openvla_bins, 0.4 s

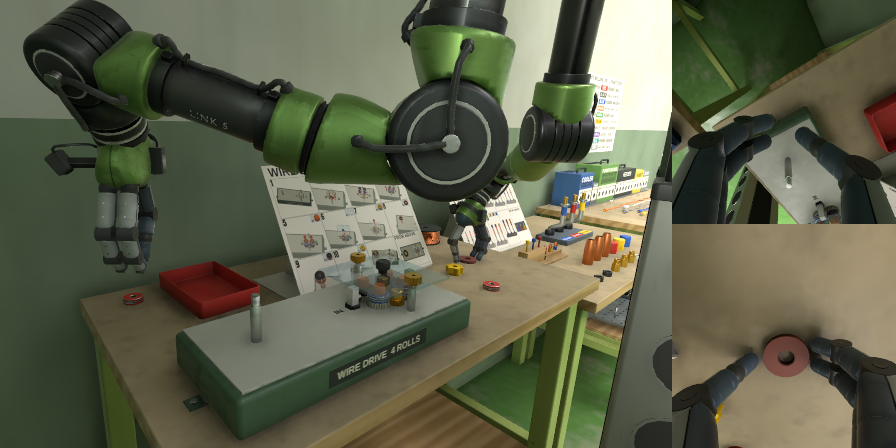R 353 85 1129, -3 97 24, 88 -9 46, 51, tips 0 -35 145, 12 34 146, -12 34 146. L -248 38 519, -2 97 24, -7 -24 97, 22, tips 0 20 146, 12 -19 146, -12 -20 147. Base. Camera 360, 3 -97 -24

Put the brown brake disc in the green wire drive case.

128 127 128 128 128 128 86 128 132 128 128 124 128 128 124 128 128 128 128 128 128 128 44 128 128 128 128 128 128 128 128 128 128 128 128
